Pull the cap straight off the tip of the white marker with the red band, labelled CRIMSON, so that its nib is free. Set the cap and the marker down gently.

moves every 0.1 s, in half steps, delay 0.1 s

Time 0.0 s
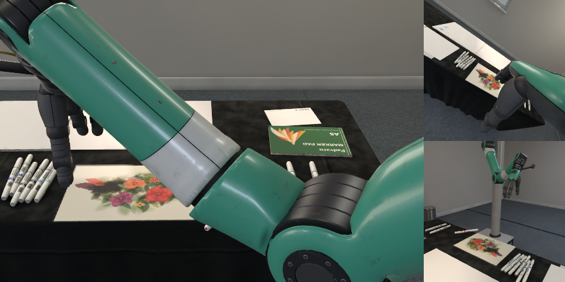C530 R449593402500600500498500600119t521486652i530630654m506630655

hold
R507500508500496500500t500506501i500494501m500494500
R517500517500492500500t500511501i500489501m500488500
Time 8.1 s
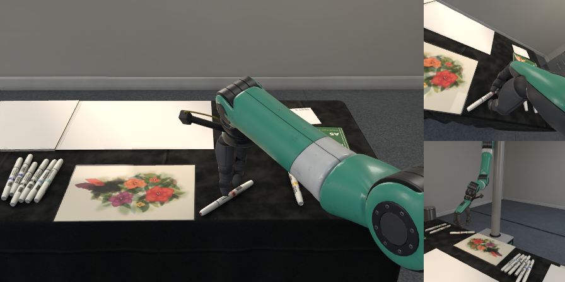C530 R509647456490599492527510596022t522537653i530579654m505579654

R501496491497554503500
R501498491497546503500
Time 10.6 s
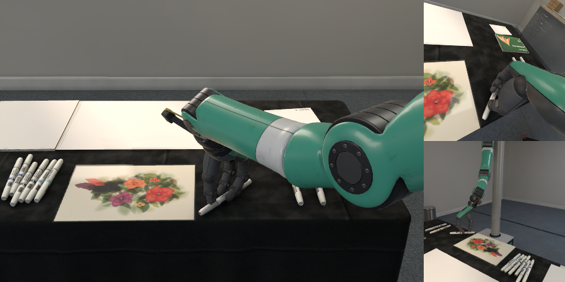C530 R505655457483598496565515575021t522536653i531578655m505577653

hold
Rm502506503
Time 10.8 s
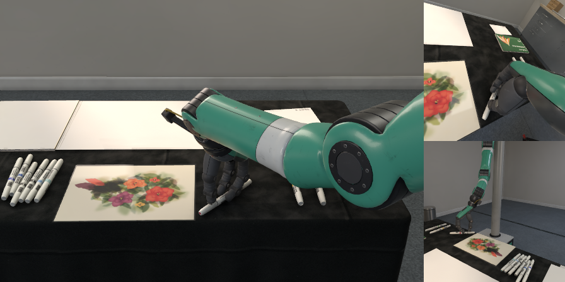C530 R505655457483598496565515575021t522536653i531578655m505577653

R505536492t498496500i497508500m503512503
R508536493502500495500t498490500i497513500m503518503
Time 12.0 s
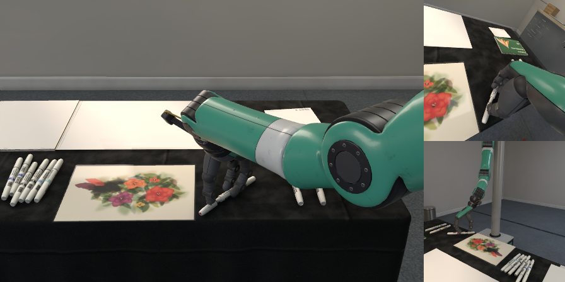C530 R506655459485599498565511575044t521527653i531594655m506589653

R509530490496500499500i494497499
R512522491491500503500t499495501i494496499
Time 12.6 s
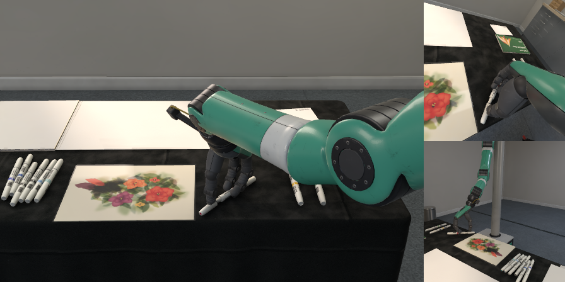C530 R507655459482598494563517576047t520523654i531592655m506588654

R527512516i493492498
R524512515
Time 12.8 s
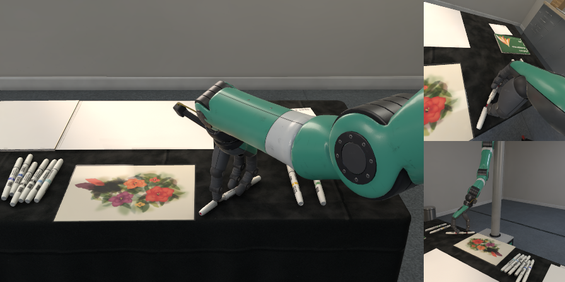C530 R510655462482598493563517575043t521526653i531592656m506588655

R518512508i493492498m505516504
Ri493492498m505518504
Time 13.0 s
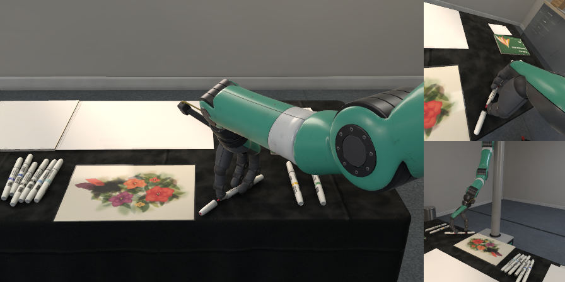C530 R511655463481598493564518575040t521527653i531590655m506586654

R508512497m505518504
Ri493491497m505519504
hold
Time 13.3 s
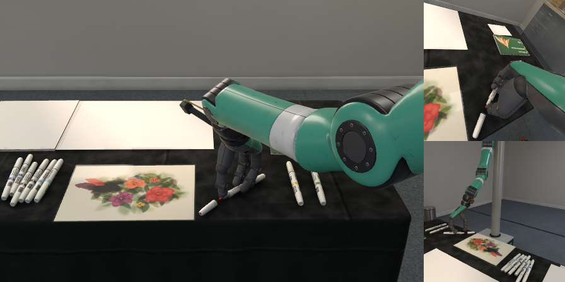C530 R512655464481598493564518575040t521528653i531590655m505586654

R509512490498496501500m506520504
R513510478498490501500i493490497
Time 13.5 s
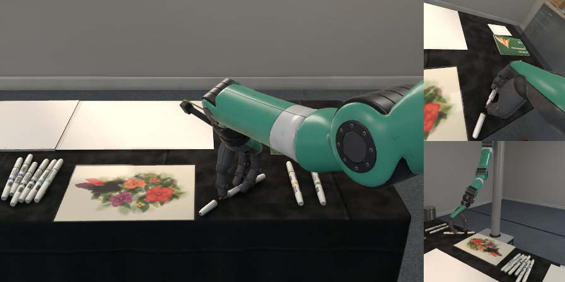C530 R512655464481598493564518575040t521528653i531590655m505586654

R516510467496484501500m506520504
R513510459496480499500i493486497
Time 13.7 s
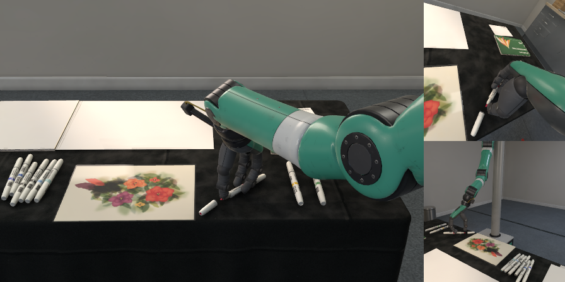C530 R513654463481598493561517578043t521528653i531593655m505589655

R506510453496478499500i493483496
R499512451496478501500i493482496m507513503
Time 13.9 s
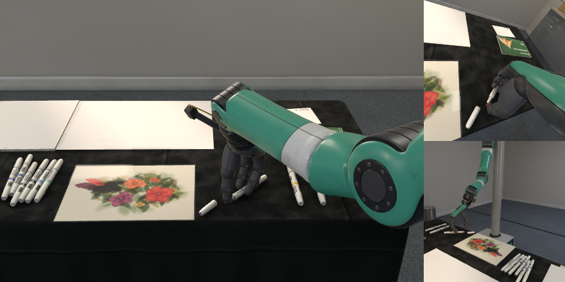C530 R514654459482598491555517582046t521528653i531595655m505593656

R497518456494486500500i495487497m507506501
R490512467496494501500i499499500m503497500
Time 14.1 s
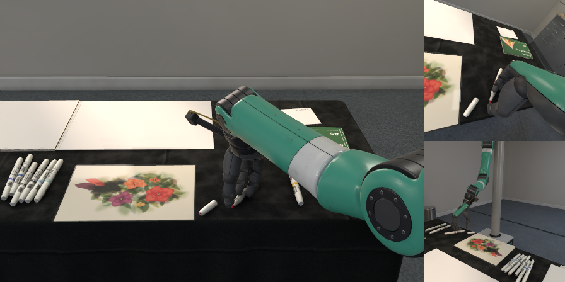C530 R514654454483598490548517586044t521528653i525578651m510605658

R489512476i502507502m500491499
Ri504511503m499488499
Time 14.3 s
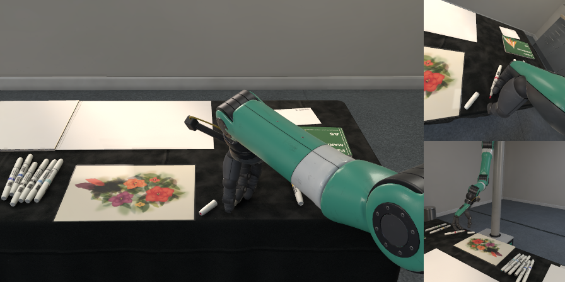C530 R513654451484598490546517587043t521528653i524576651m512606658

Ri505510503m497487498
Ri504508502m497489498
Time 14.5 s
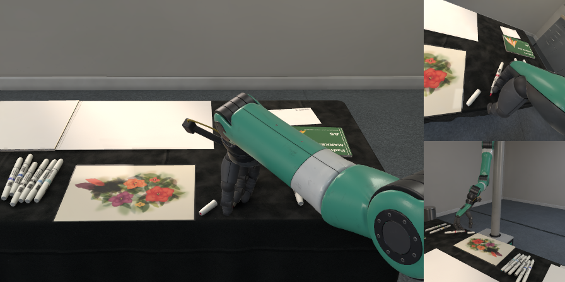C530 R513655450484598490545517587042t521528653i526581653m512599657

Ri502509502m496494498
Ri502510502m496497499
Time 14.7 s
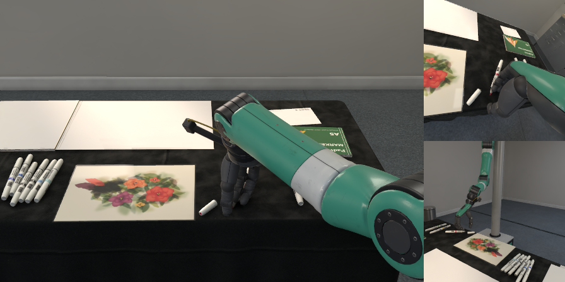C530 R513655450483598489545517587039t521528653i529582653m510591656

Ri502511502
Ri502512503
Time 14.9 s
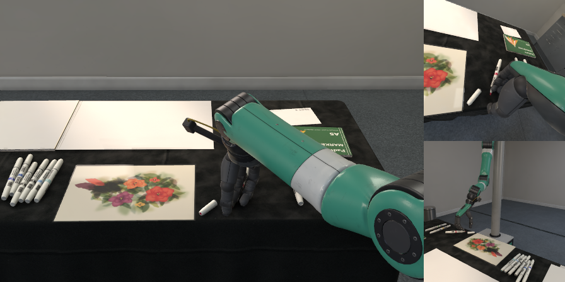C530 R512655450483598489545518587038t521528653i530582653m507589655

R501504497i501513503
R502502499i501514503
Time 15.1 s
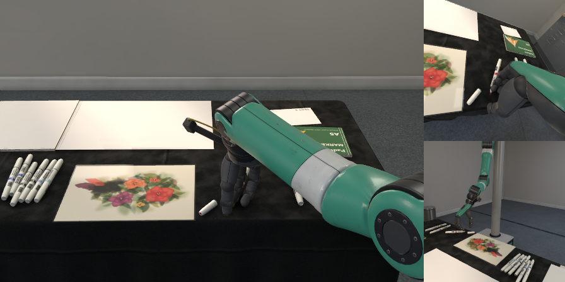C530 R512655450483598489545518587037t521528653i531583653m506588655

R503502501i500514502
R503502501i500514502
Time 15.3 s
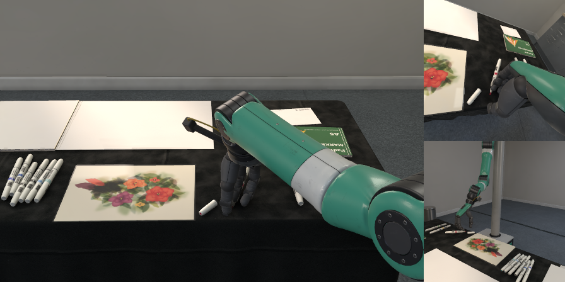C530 R512654450483598489545518587038t521528653i531585654m506588655

R502502499i500514501
R504502499
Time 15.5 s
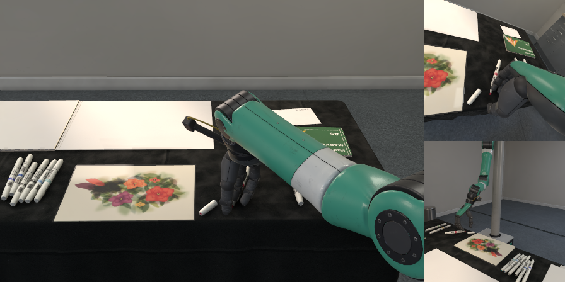C530 R512654450483598489545518587040t521528653i531587655m506588655

R504504499497500499500i500511501
R503502501i499509501
